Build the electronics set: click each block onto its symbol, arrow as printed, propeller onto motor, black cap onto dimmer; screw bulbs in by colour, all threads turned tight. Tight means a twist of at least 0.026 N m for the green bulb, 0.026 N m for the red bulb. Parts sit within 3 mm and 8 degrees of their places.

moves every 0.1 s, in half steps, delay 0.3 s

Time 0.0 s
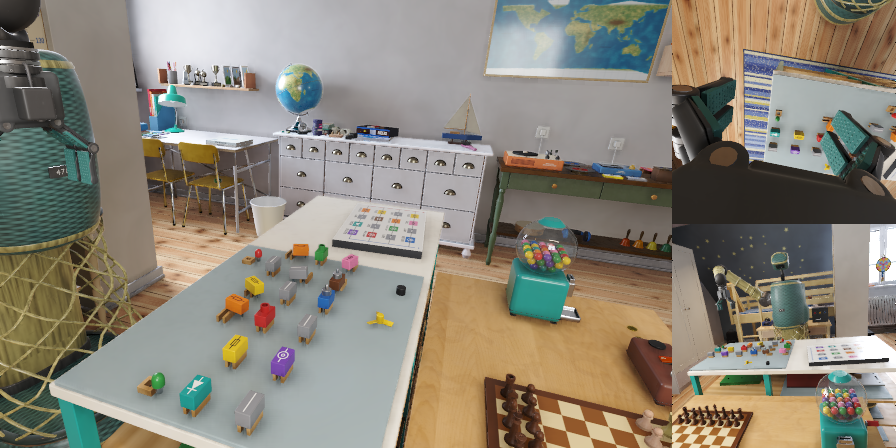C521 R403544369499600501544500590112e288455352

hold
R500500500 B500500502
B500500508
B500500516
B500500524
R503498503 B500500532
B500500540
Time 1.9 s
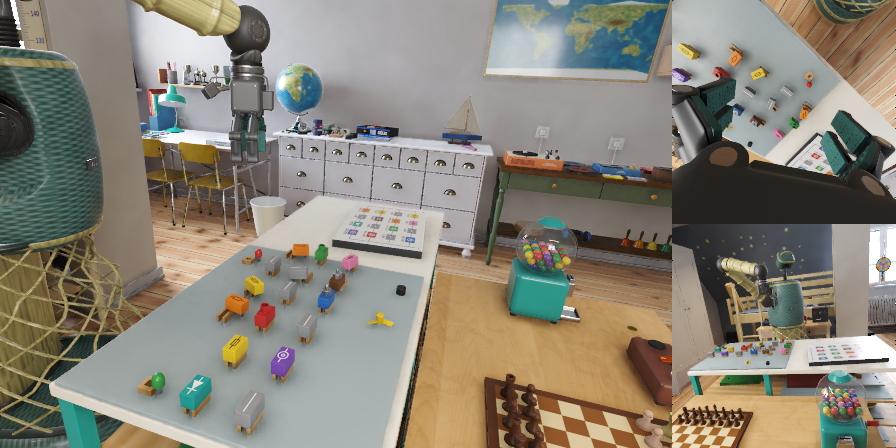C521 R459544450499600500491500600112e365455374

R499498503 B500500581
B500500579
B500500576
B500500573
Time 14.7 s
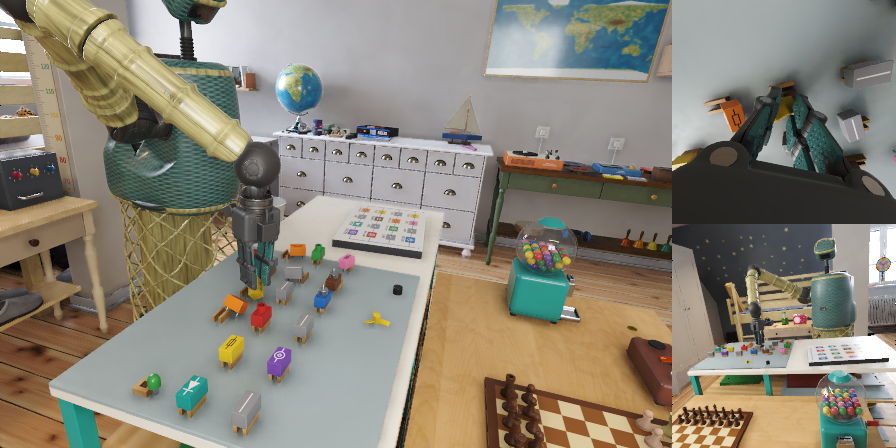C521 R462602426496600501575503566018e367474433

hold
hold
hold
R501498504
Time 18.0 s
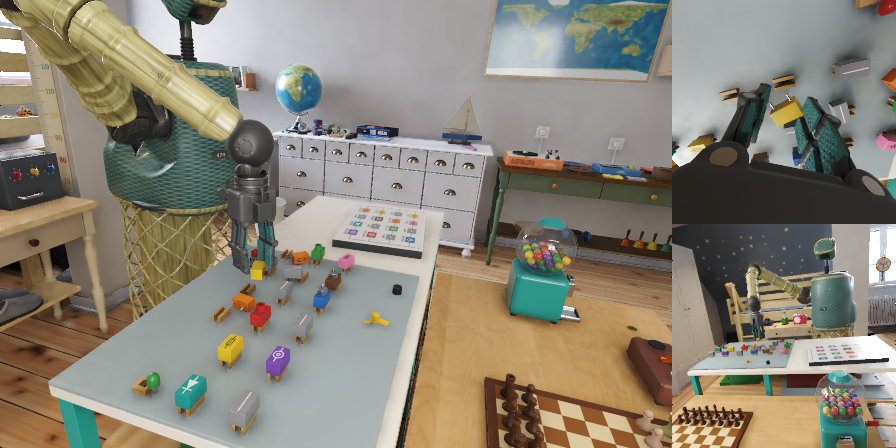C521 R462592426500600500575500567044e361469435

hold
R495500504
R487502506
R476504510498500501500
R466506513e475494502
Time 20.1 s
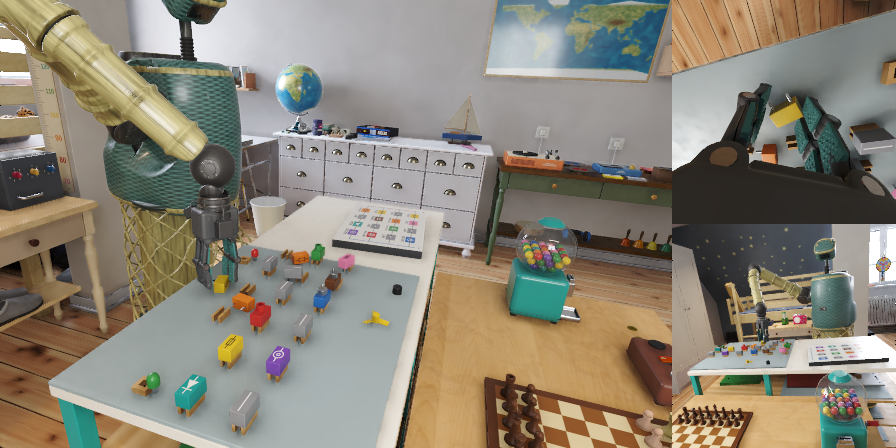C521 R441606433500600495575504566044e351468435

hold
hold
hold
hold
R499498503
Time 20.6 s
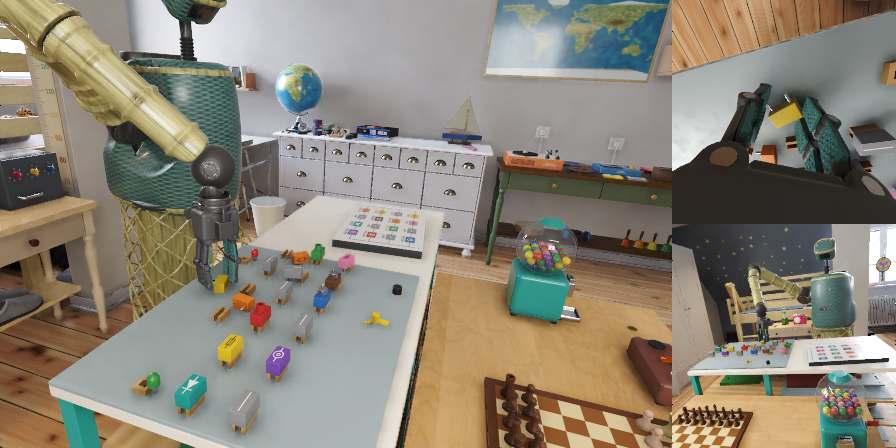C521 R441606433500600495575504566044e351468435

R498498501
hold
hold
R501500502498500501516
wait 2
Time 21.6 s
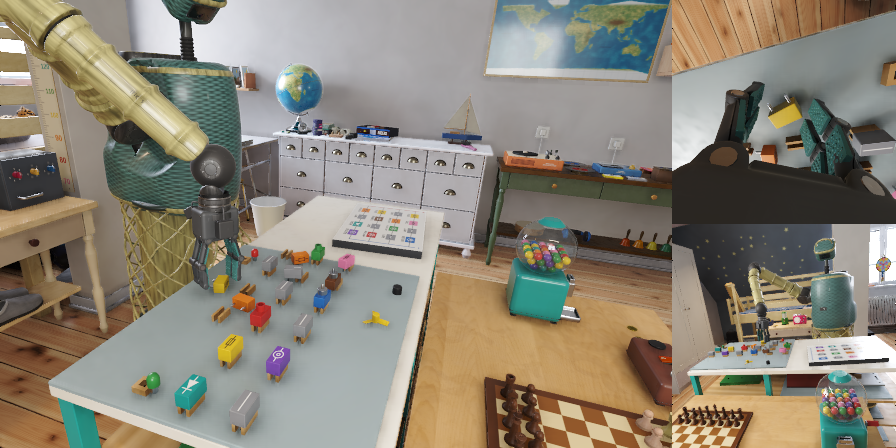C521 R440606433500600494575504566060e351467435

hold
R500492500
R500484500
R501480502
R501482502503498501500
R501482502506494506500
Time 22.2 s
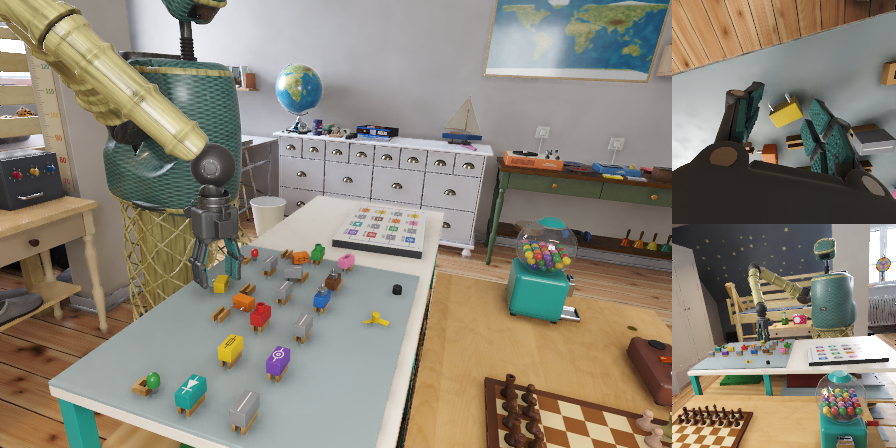C521 R440605433500600494575504566060e351467435

R500480500512486511500e490518488
R501480502521476521500e505530482
R499482503526468529500e530532482
R503484501528466535500e557526486
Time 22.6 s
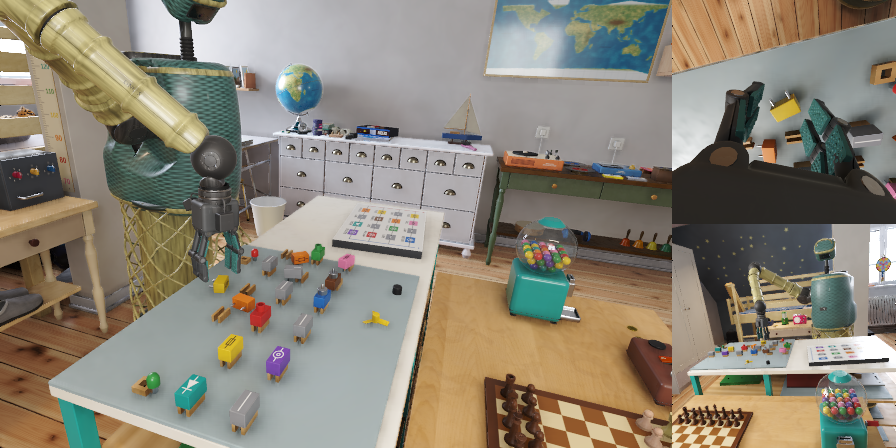C521 R441601433497600497572504569060e349466436

R505482503527464538500e575522493
R507484502523464541500e592518500
R510488499520464542500e603518507
R515492500518464543500
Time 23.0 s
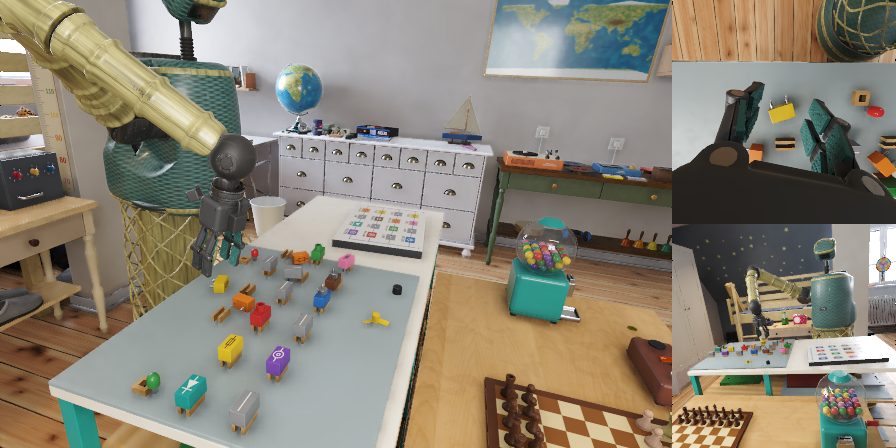C521 R441596433470594514550503587060e359473432

R515496500514464544500
R518498498510464545500
R518502498508466544500e613530527
R512506498505472536500e590526526
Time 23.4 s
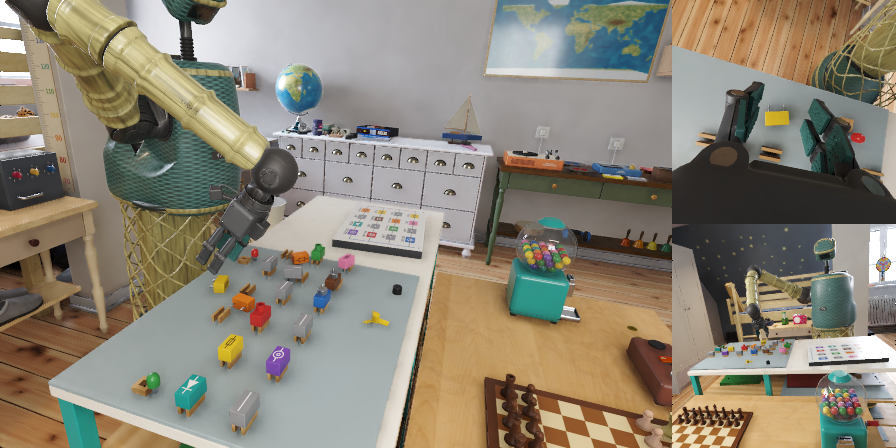C521 R443594433439578514524501597060e382477435

R506510498502480525500e572512530
R502506499500488513500e545500523
hold
hold
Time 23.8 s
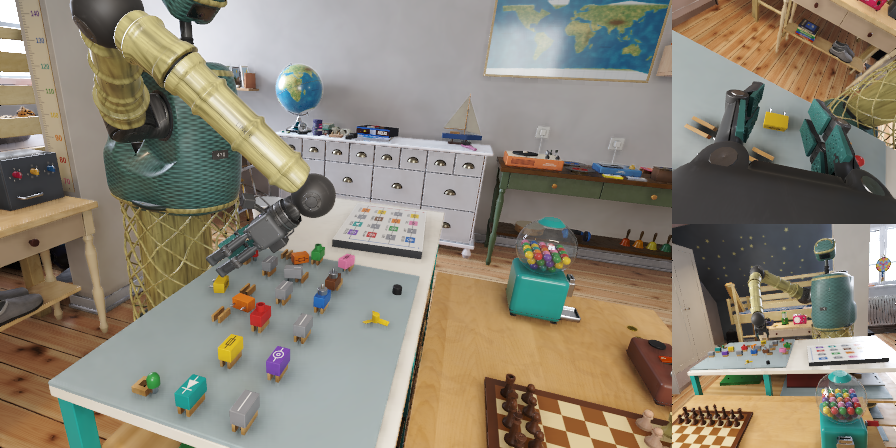C521 R446595432419559503503500600060e402482441

hold
hold
hold
hold
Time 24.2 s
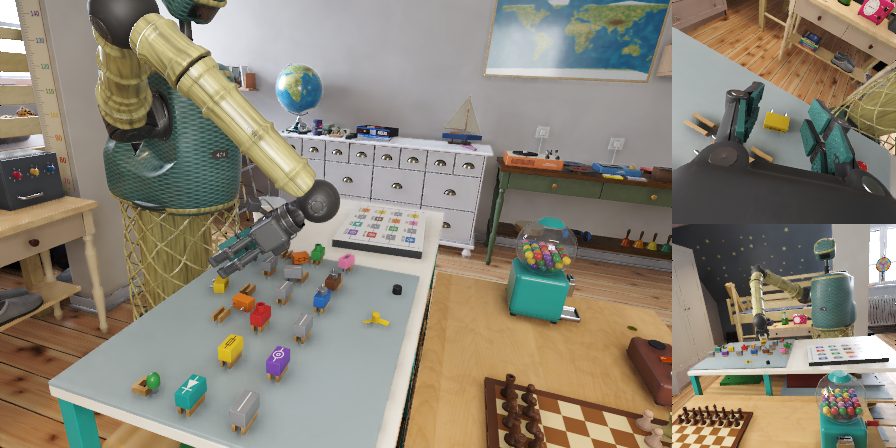C521 R446596432418557501501500600060e404482442

hold
hold
R500508500501500502500
R499518498501500502492
R499526498
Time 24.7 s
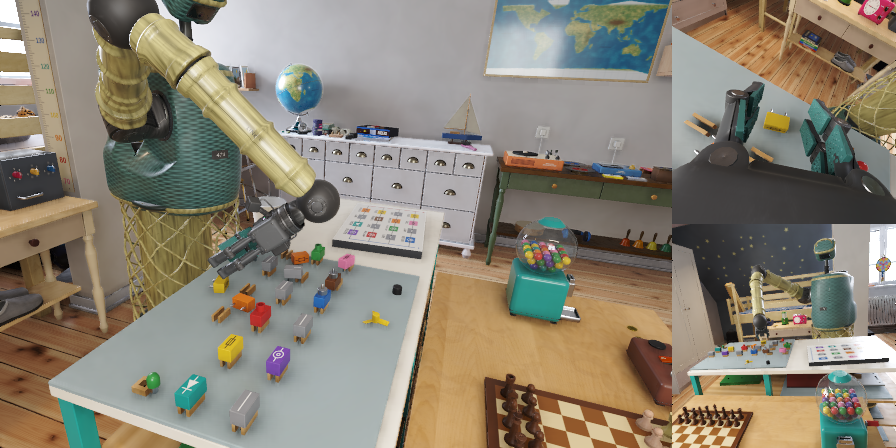C521 R446596432418557501501500600060e404481442

R500528500
R501528502
R501526502
R500518500e505516494
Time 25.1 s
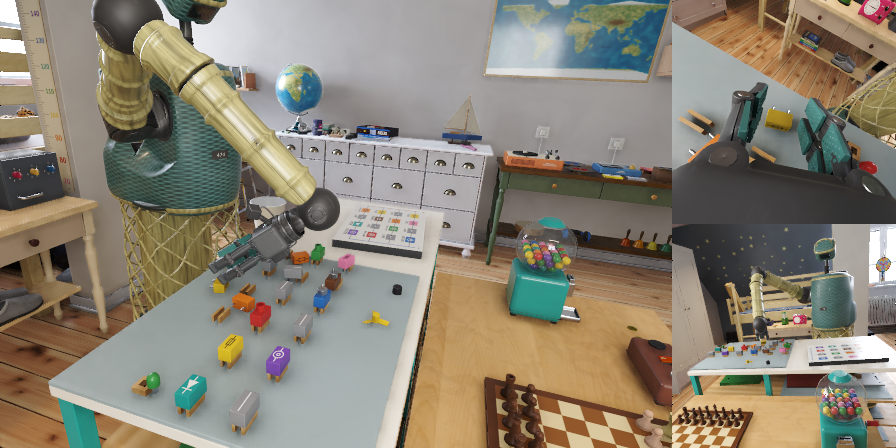C521 R446600432418557501501500600052e406484442

R500510500e501512496
R503504501500500500500
R503500501500500500475
hold
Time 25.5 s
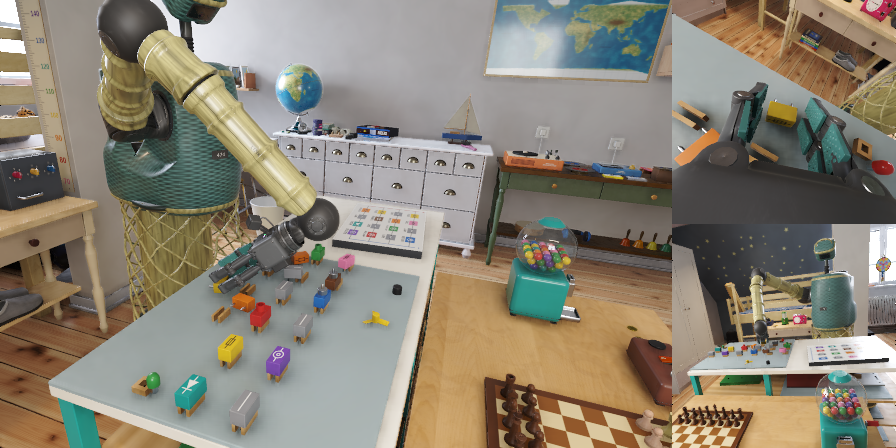C521 R446605432417556501501500600052e408487441

hold
hold
R498500501
hold
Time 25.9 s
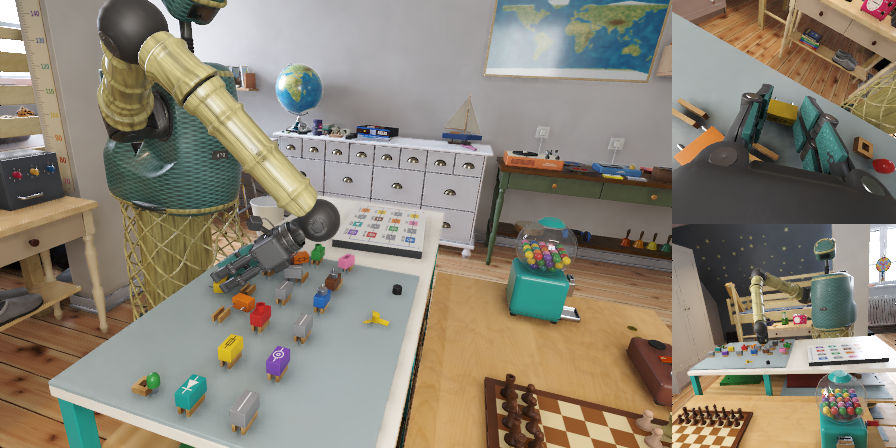C521 R446605432418557501501500600038e408488441

hold
hold
Re496508493
R500500500e484518482
Re477526474
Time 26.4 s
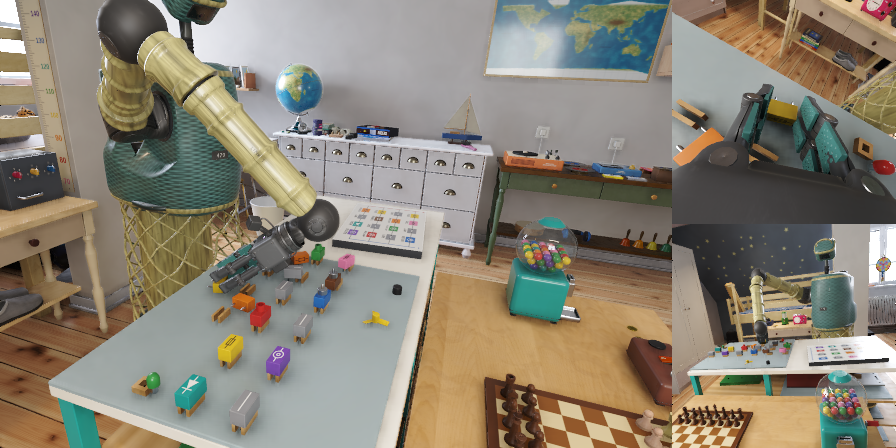C521 R446605432418557501501500600038e408488441

Re474530472
R503492501
R501476502
R503454510
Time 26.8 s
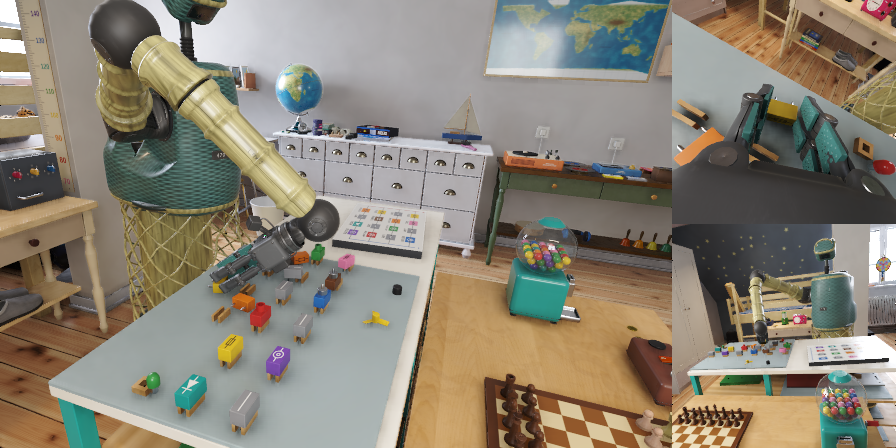C521 R446605432417556501501500600038e403492436

R511436522
R525440540499500496500
R541464563499502492500
R552486578500502487500e521484521
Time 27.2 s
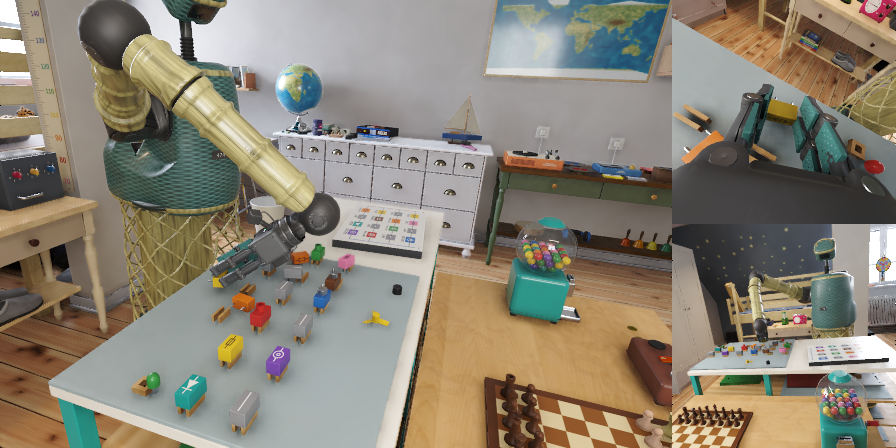C521 R446600433418557501501500600038e402489437

R556496583500504481500e515488514
R554500584500504475500e508486512
R554500584501506470500e504484511
R556502583501506470500e504484511
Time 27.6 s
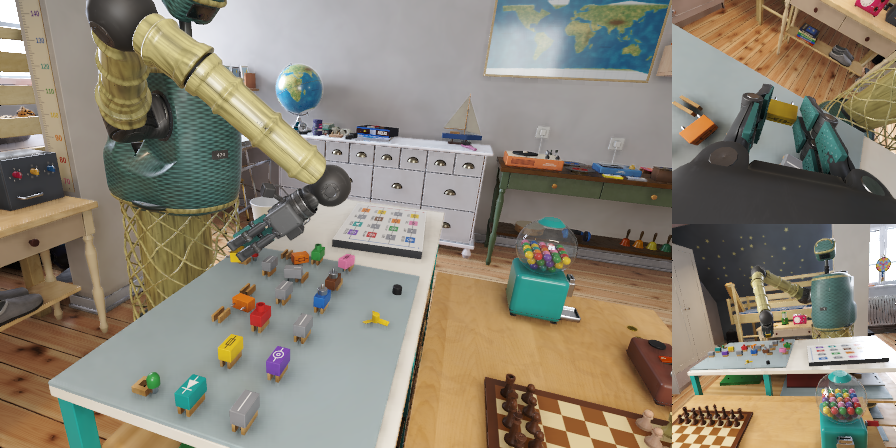C521 R454592445421562501502500600038e404482442

R558502582500506468500e506484513
R556502585499504469500e506484513
R556500583499504469500e507484515
R556500583499506469500e509484516
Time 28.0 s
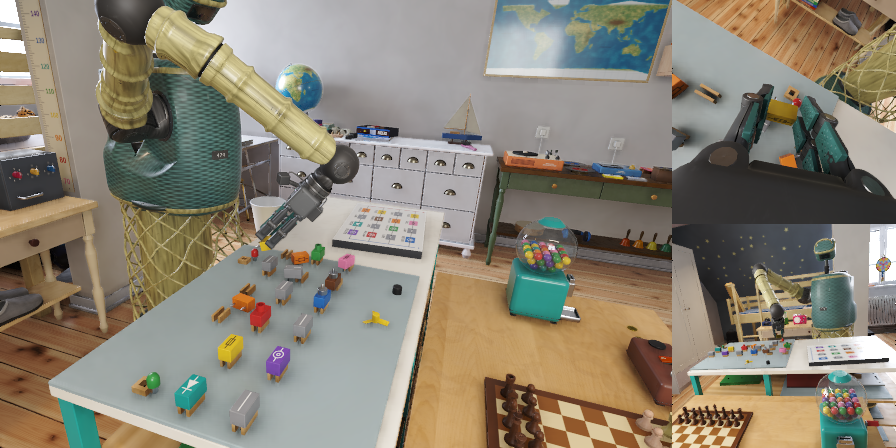C521 R466592462435576503505500600038e406479445

R556500583500506468500e510484518
R556502583499504469500e515482520
R556500583499504469500e516482524
R555500581499506469500e519480527
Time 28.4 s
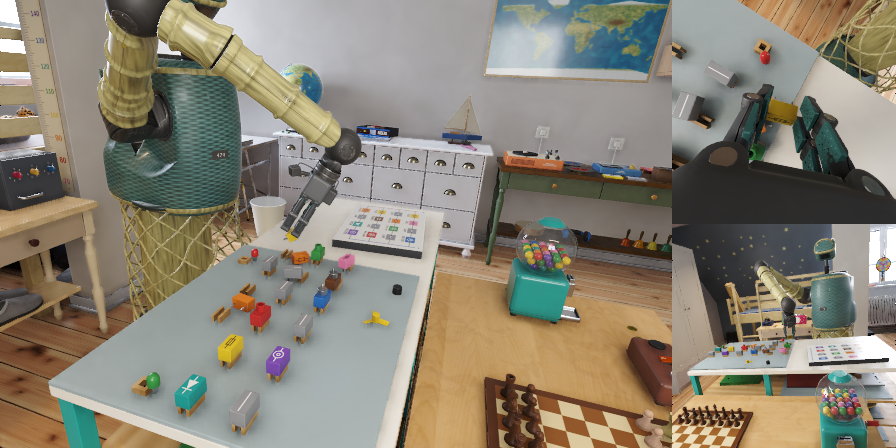C521 R480592483456590503509500600038e410474450

R556500583499506469500e523478533
R558500582496504468500e527476538
R556500585496504468500e529476545
R556500583497504470500e531472551
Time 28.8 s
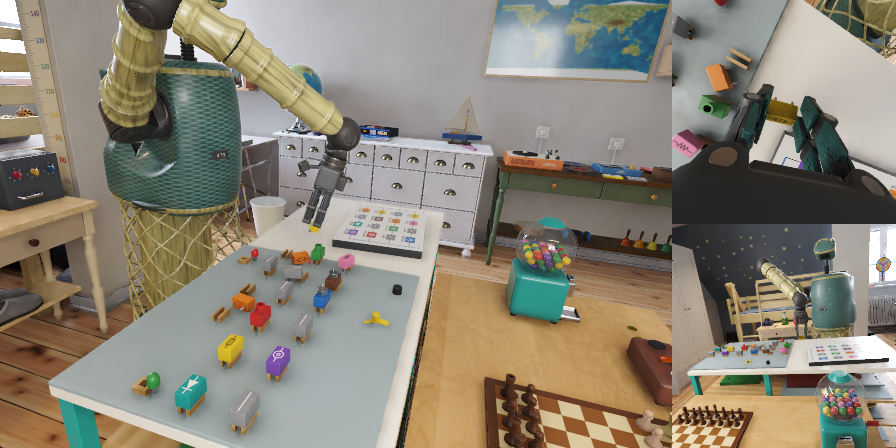C521 R492592500476597503512500599038e415470457

R555500581497504470500e534468561
R558500582496504468500e537466570
R558498582496504468500
R556498583497504470500
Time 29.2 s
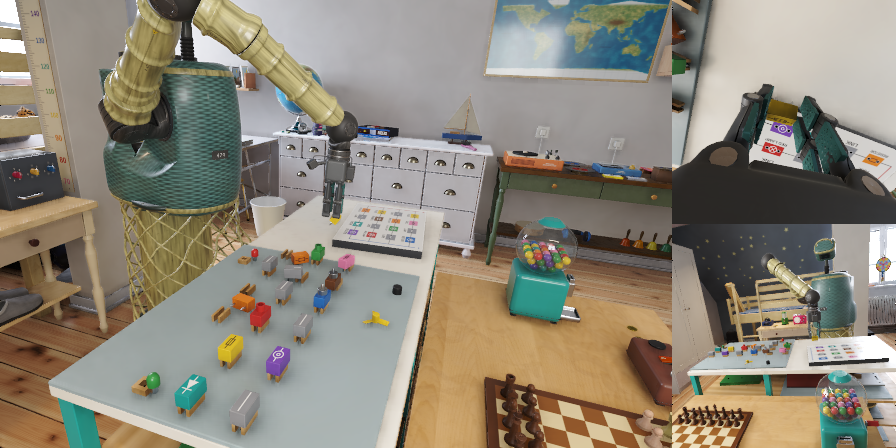C521 R503592516496600500515501599038e420466465

R556500583497504470500e539458609
R556500583494504468500e539458624
R556498583494504468500
R556498583495504470500e532464654
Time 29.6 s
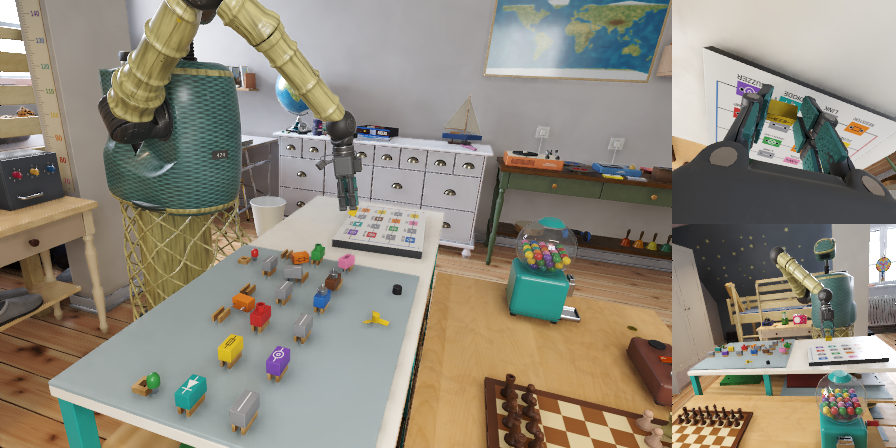C521 R516592536520598496519500598038e431455489

R556502583495504470500e536494612
R551510576495504472500e543528549
R546518567497502476500e550554505
R535522552496502482500e546560486
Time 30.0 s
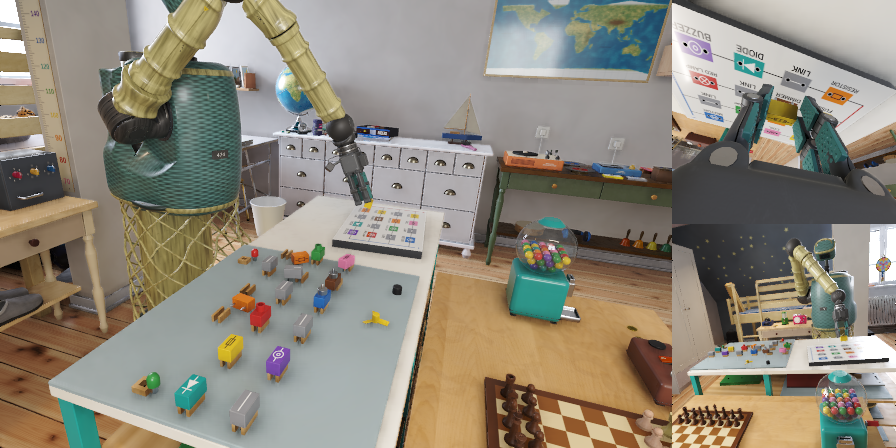C521 R527592551539592491522500598038e437449512

R522522531498502488500e532548482
R510516512e519530486
R503508503e508514491
R500500500499500498500e501504496
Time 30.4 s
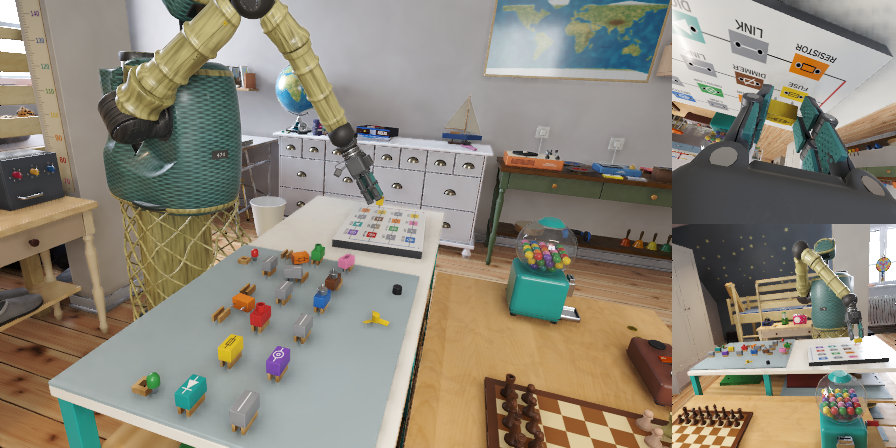C521 R537596566553584486524500597038e448461516

Re499502498
hold
R499500498
hold
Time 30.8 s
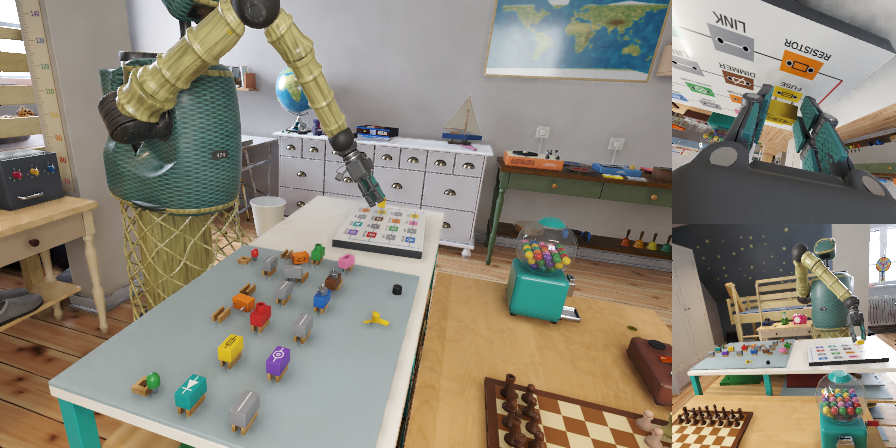C521 R537598567555582486524500597038e449462515

hold
hold
hold
hold
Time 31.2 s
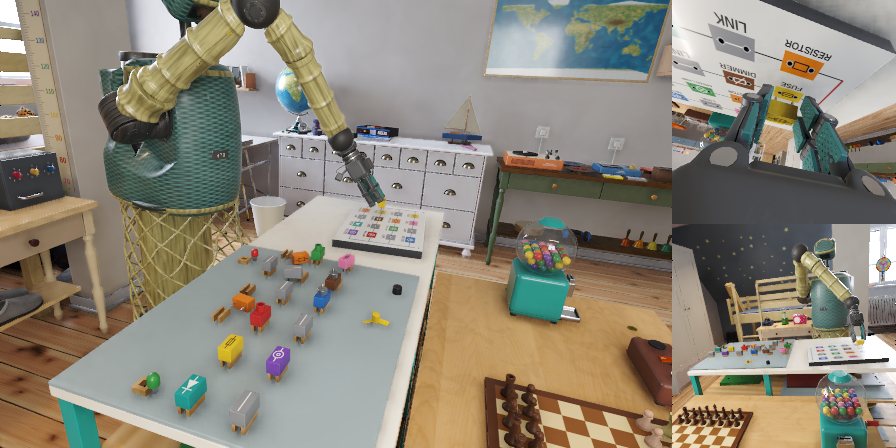C521 R537598567555582486524500597038e449462515

R502500499
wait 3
R503508503e508512491
R506516506501500497500e515526481
R506516505e513530475
R502510499e509526474
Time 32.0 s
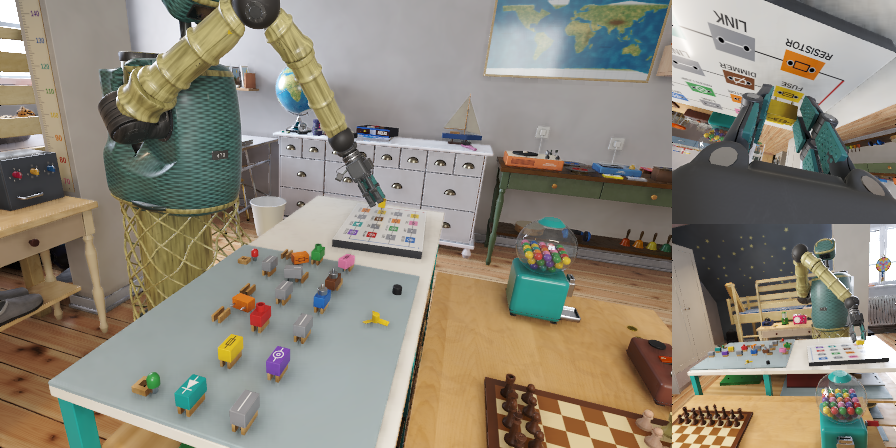C521 R538598567555582486524500597038e449463515

R498506501e508526472
R498510501e508526472
Re509528474
R501512502e507528475
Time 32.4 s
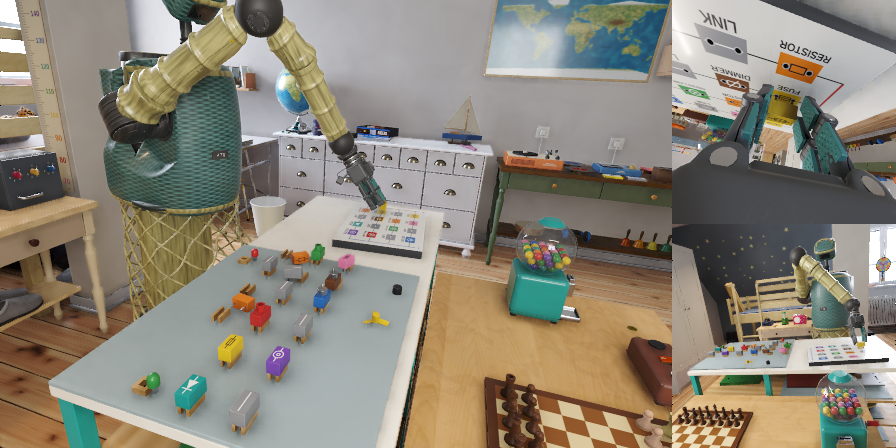C521 R539600568556582487524499597038e452468510

Re505522484
hold
hold
hold
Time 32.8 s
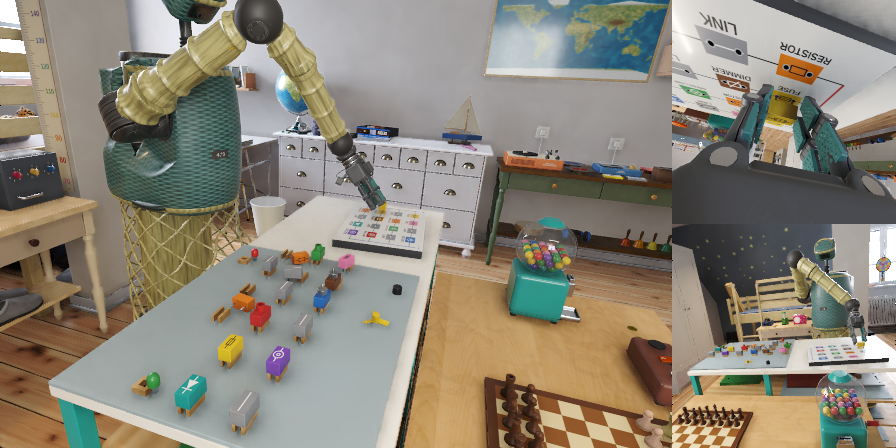C521 R538601568557581486525499597038e453472505

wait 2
R501508502
R501504502
R501502502502498506500
R501500502
hold
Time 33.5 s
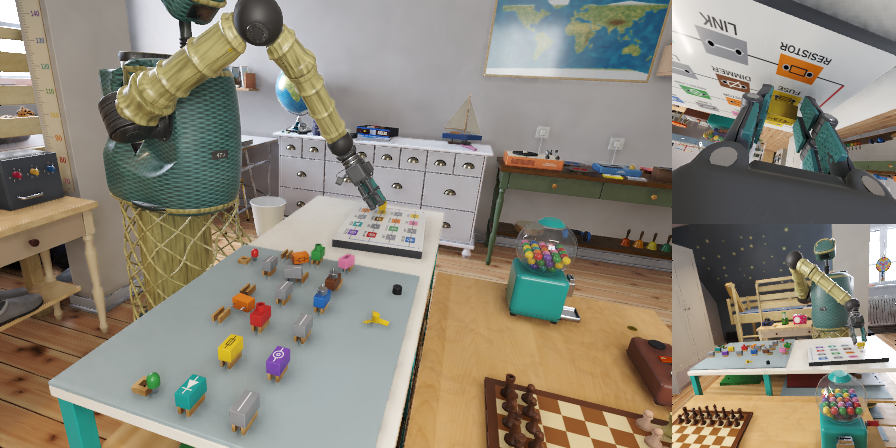C521 R538601568557581486525499597038e453473504

R500500500503500501500
hold
hold
hold
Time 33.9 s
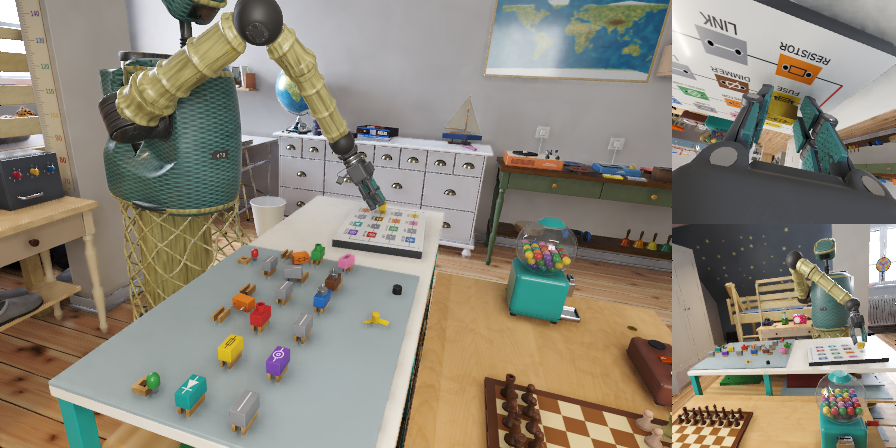C521 R538601568555583487524499597038e452473503

hold
hold
hold
R500504500
R501510502
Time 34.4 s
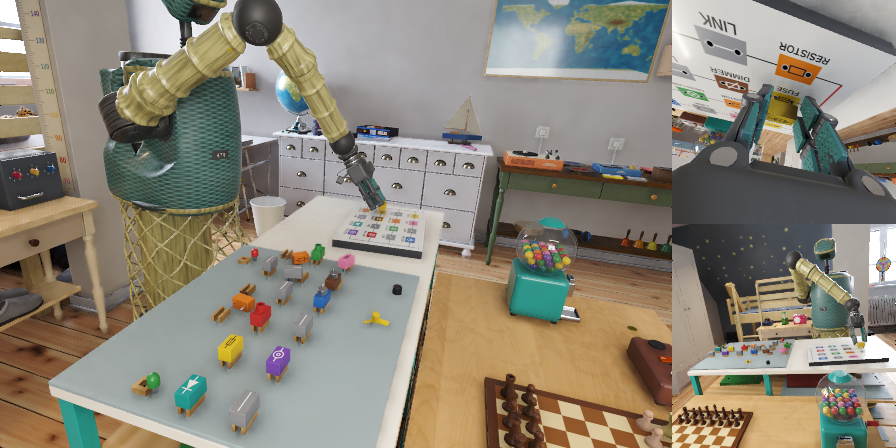C521 R538601568555583488524498597038e452473503

R503510501
hold
hold
R501500502500498500514
hold
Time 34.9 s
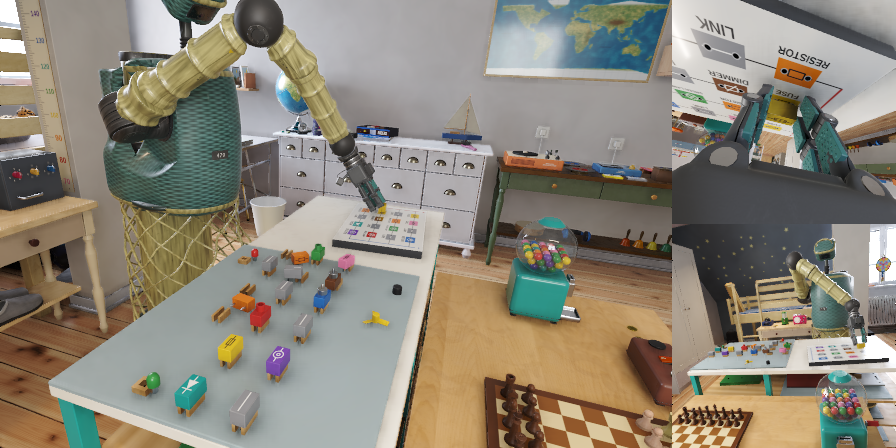C521 R538602568554583488524499597038e453474503

R501500502500500500500
hold
hold
hold
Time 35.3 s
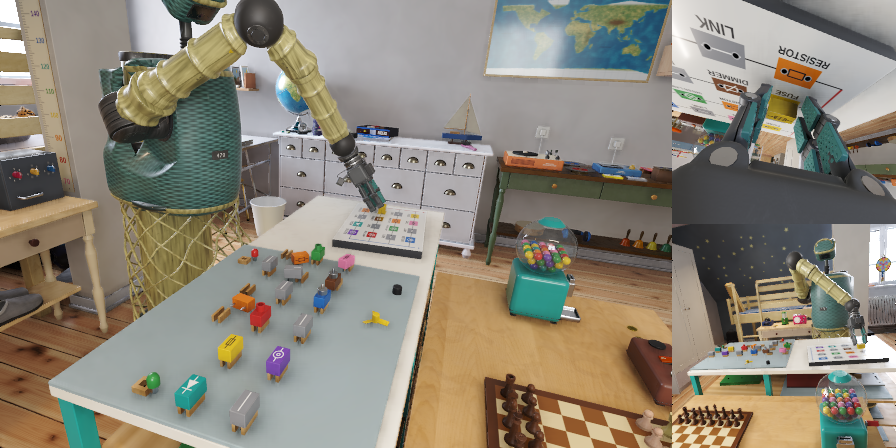C521 R539602568554583488523499597052e453474503

R496492499
R494480500
R488466502
R486458502
R486458502e481474493
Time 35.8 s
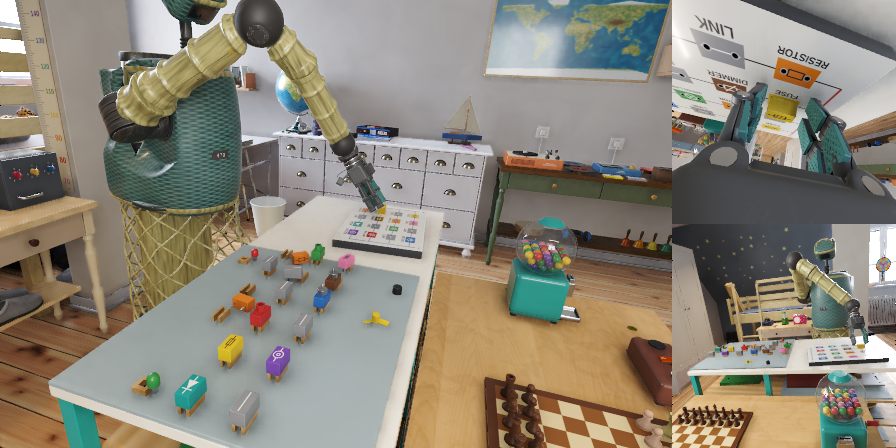C521 R538601568554583488524499597052e452473503

R487466504e484478495
R492480502e489486499
Re496496501
hold
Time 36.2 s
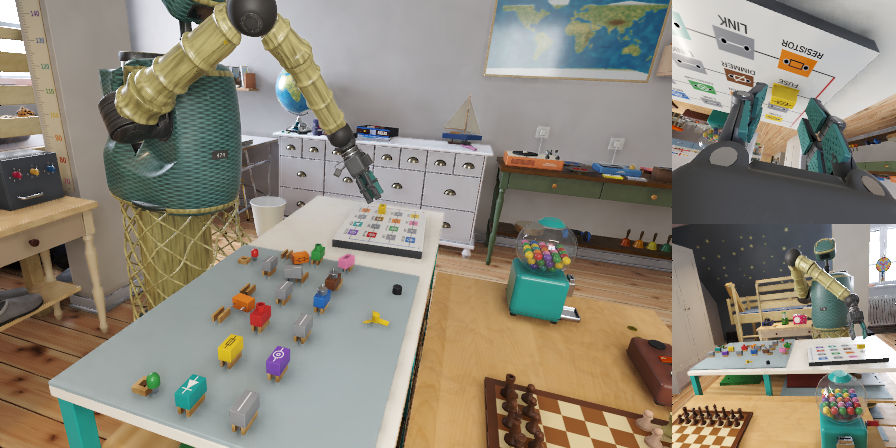C521 R536594568554583488524499597052e449468502

R502500499
R502500499498498501500
R506500500500482506500
R510500499502464514500
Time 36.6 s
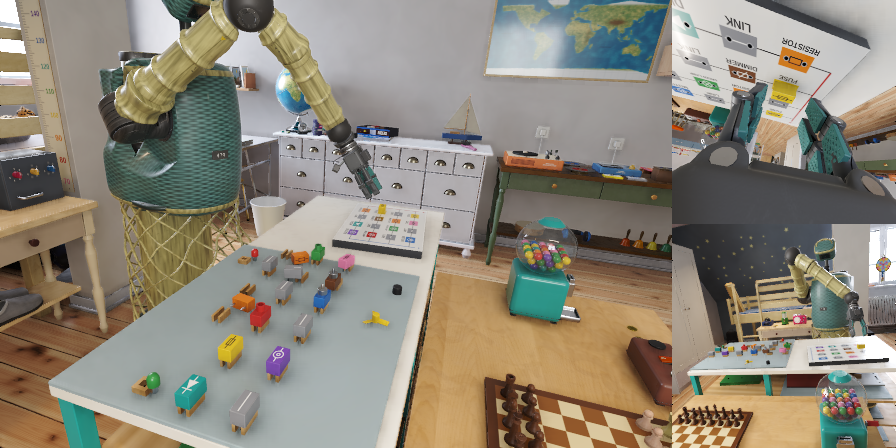C521 R535591569554583488524499597052e447466502

R511500496501456516500e489506466
R510502499499452517500e494514466
R509500501498452520492e498526461
R508500499496450520500e505546448
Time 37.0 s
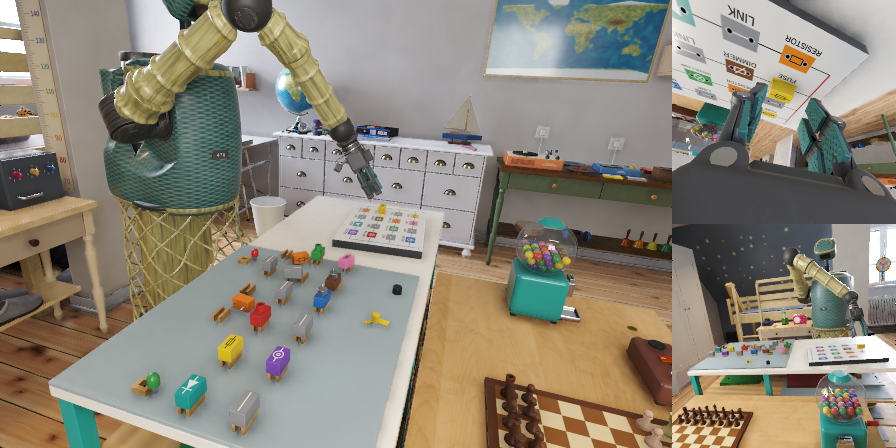C521 R536591569551586495511499599052e446467499

R510500497495448518500e510566440
R511502496493448517500e514576445
R511502496489444518500e520576462
R511500496485436519500e526572481
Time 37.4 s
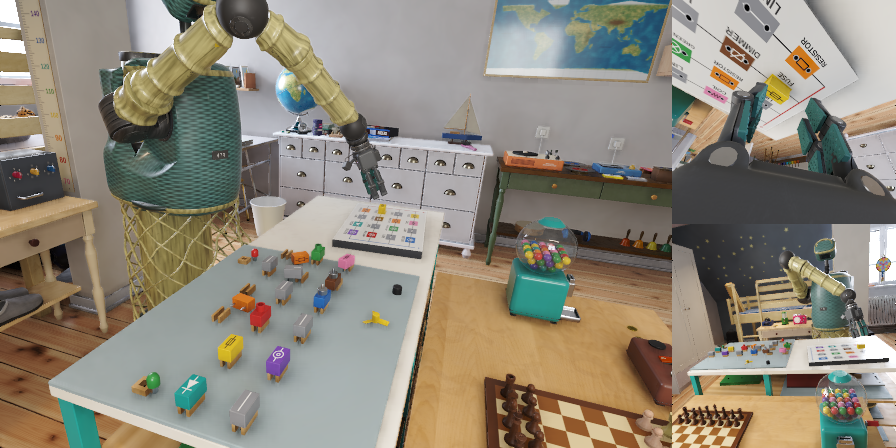C521 R538591569537592510475500597052e446472491

R512500498481430519500e533562504
R514502498476424518500e538550526
R515502495476424516500e535532539
R513502496478438511500e528516542
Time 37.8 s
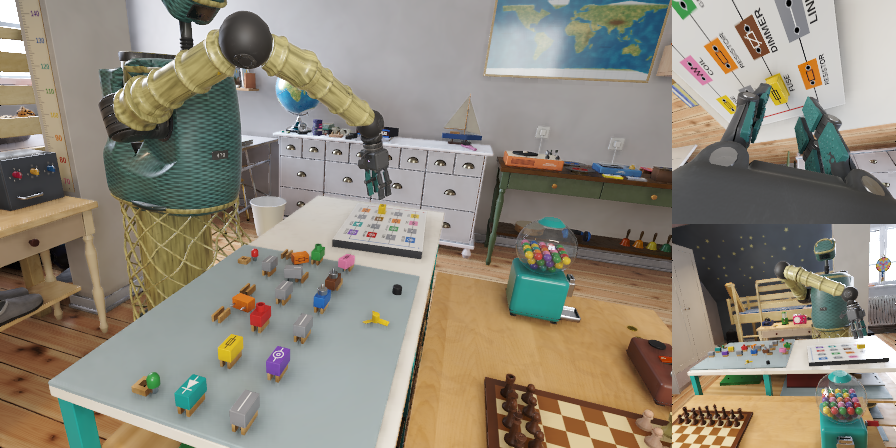C521 R540591568518597515437500577044e450488482

R511500496483456505500e519506534
R506500498490476501500
R503500501
hold
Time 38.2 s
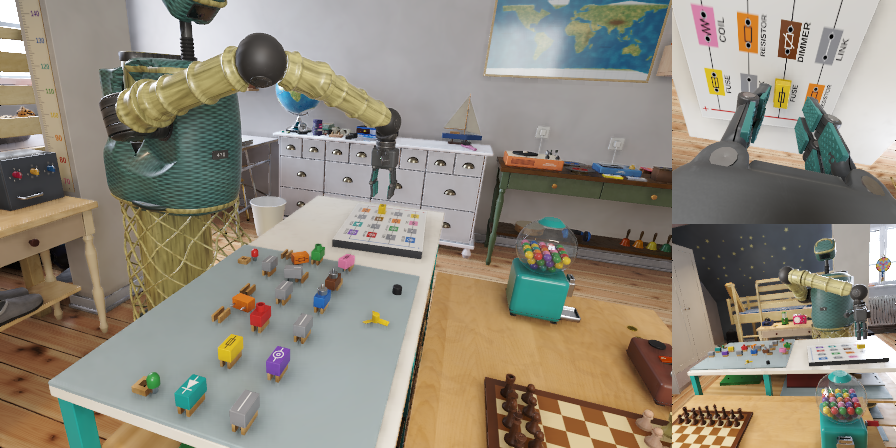C521 R543592567501600504406500535044e457496488

hold
R500518500500500500500
R501538497500498500500
R502548499e511528501
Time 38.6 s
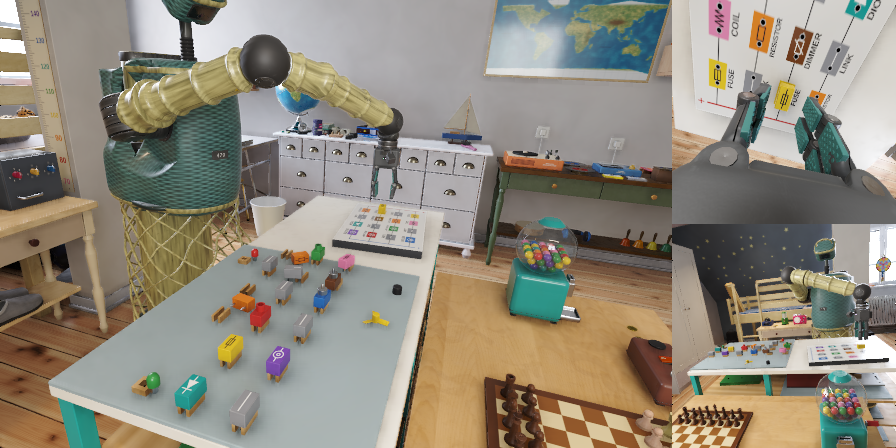C521 R544592567500600500403500524044e458496491

R501544497e508524499
R499530498e506518500
R498518501
R498508501
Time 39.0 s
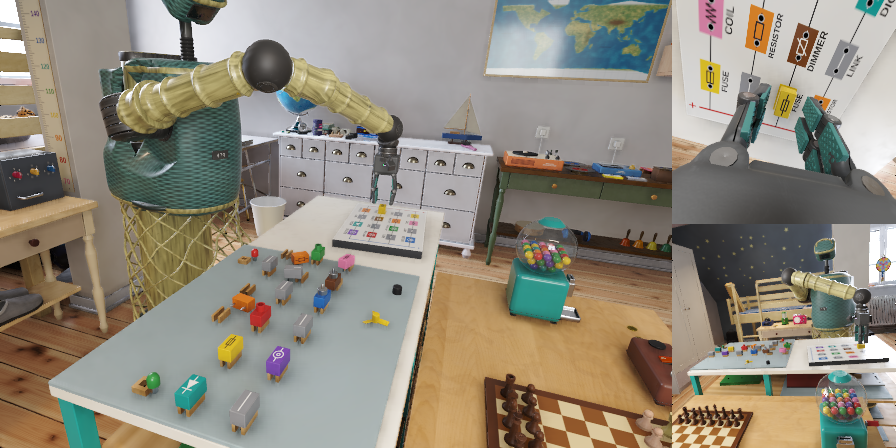C521 R544598567500600500403500524044e460500491

hold
hold
R500500500500500500460
R500500500500500500460
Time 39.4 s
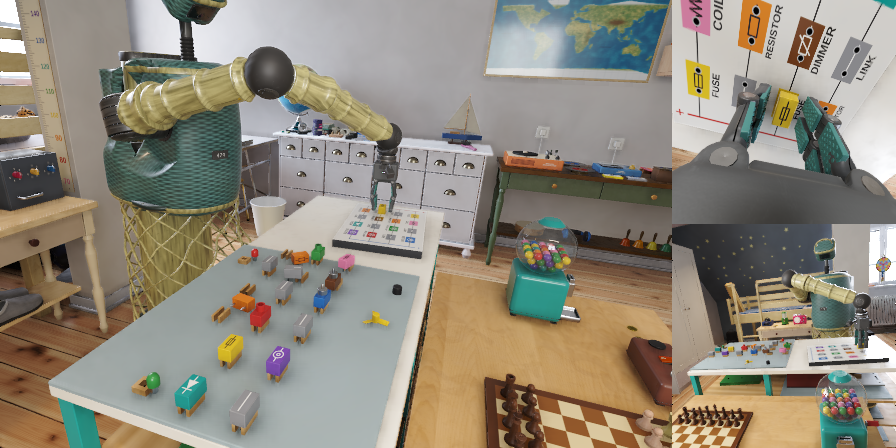C521 R544603566500600500403500524044e460503491

R500500500500500500460
R500498500500500500470
hold
hold
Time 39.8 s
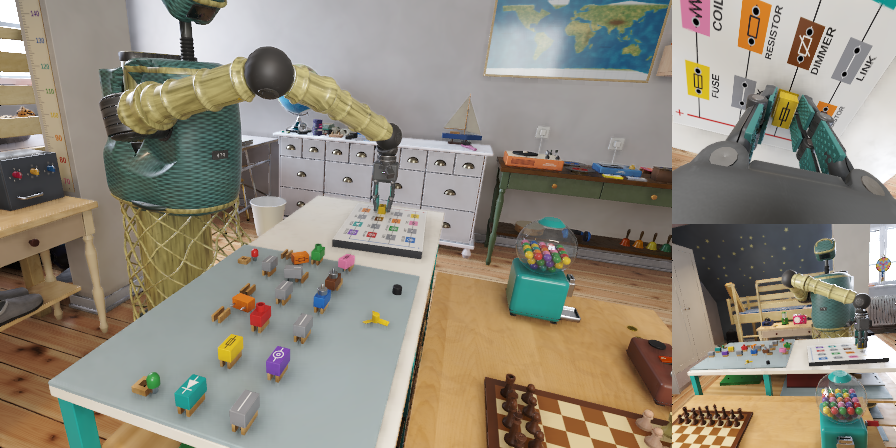C521 R544603566500600500403500524022e460503491

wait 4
R500514500500502500500
R499528498502504499500
R499538498
R501548497502502499500
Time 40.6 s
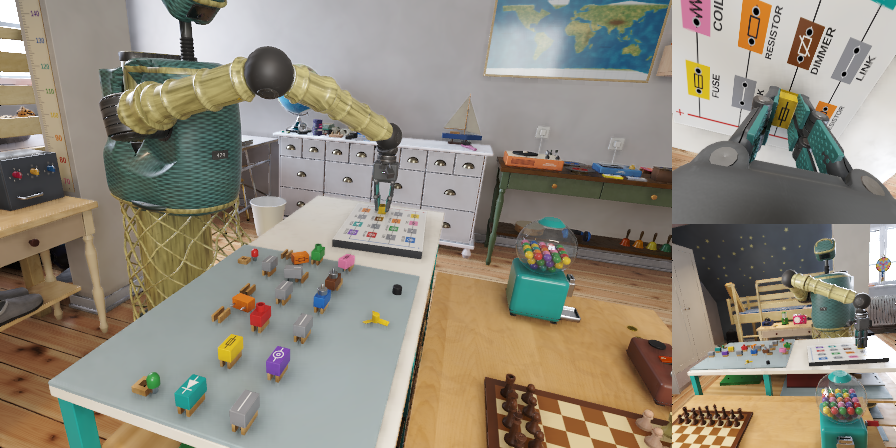C521 R544603566500600500403500524022e460503491

R501550497e506532494
R501548497e503530491
R499532498
R499516498
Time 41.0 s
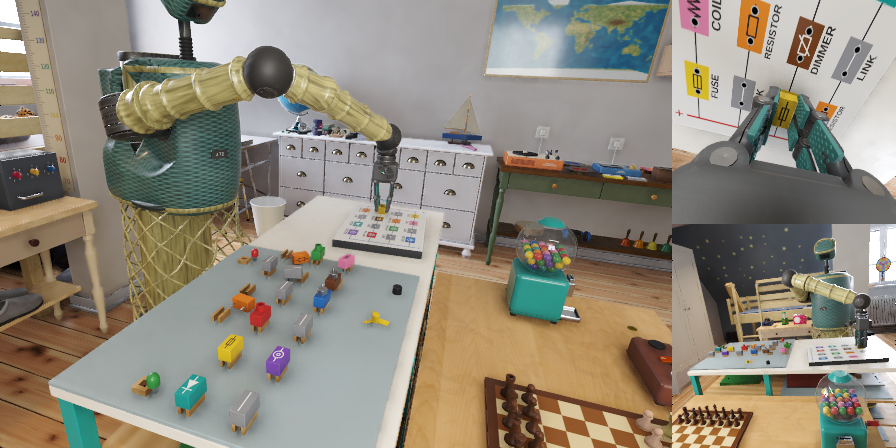C521 R544604566501600500403501524022e461503492

R499512498
hold
hold
R500502500
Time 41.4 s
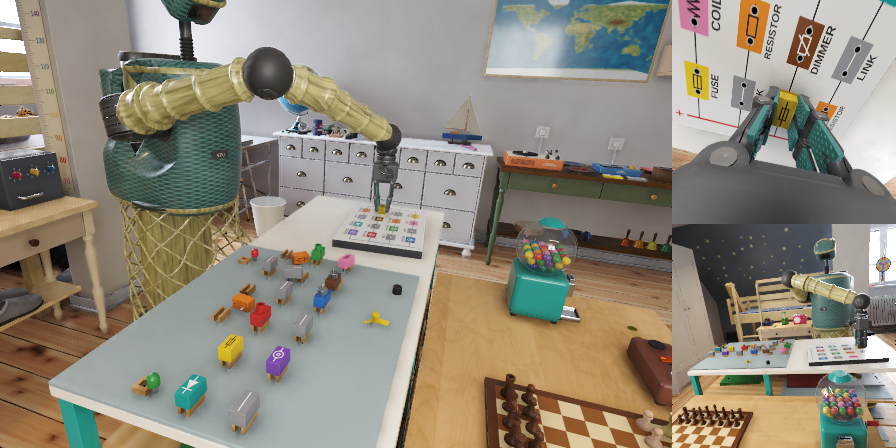C521 R544604566501600501403501524022e460503490

R500494500
hold
R500496500
hold
